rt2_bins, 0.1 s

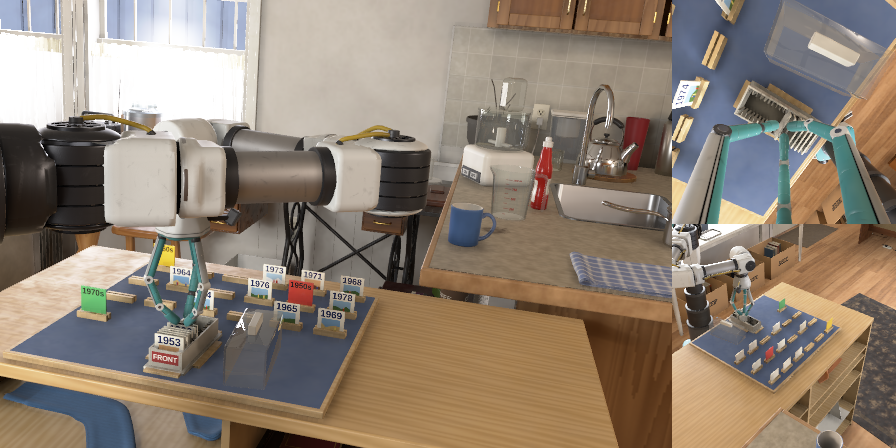R 267 -429 78, -1 -2 -100, -71 70 -1, 13, tips 0 -15 199, 10 6 199, -10 6 199. Base. Camera -772 -22 561, 80 -54 -27, -54 -84 8

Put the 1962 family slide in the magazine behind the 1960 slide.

0 128 128 128 128 128 128 224 128 128 128 128 128 128 128 128 128 128 128 128
